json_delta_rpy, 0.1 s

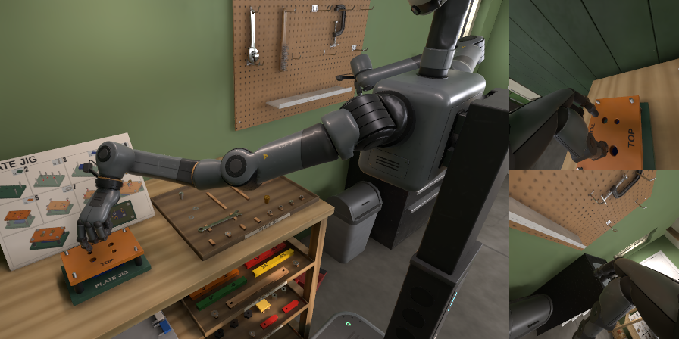R 474 -470 296, -5 -36 -93, 49 -82 29, 96, tips 17 -13 122, 29 106 123, 6 107 125, -18 107 121. L 510 695 118, -1 1 -100, 57 -82 -1, 30, tips 17 -15 123, 26 -78 125, 6 -44 72, -13 -41 63. Base. Camera -226 828 687, 64 -59 -49, -67 -74 1

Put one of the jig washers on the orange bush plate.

{"left": {"grip": 0.30, "ring": {"ring_x": 0.1, "ring_y": 0.6, "ring_z": 1.4}}}
